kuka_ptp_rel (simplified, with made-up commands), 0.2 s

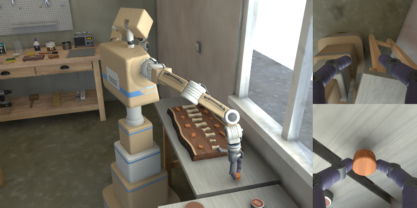R joints 85 88 -127 51 -46 20 39, 172 -779 42, 7 -14 -99, 90 43 0, 30, tips 0 -24 145, 0 22 146. L joints 119 65 -122 123 -79 7 -38, 302 399 167, 0 0 -100, 100 -4 0, 40, tips 0 29 146, 0 -28 146. Torso joints 598. Base. Camera -691 -1562 996, 43 78 -45, 87 -50 -4

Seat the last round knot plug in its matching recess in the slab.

R: PTP_REL {A1 8.95, A2 5.74, A3 9.63, A4 6.86, A5 -14.41, A6 -12.03, A7 -7.33}
R: GRIP(13.9)
R: SET_thumb({thumb_x 0.0, thumb_y 3.8, thumb_z -3.5})
R: SET_index({index_x 0.0, index_y -3.2, index_z -4.9})
L: GRIP(39.9)
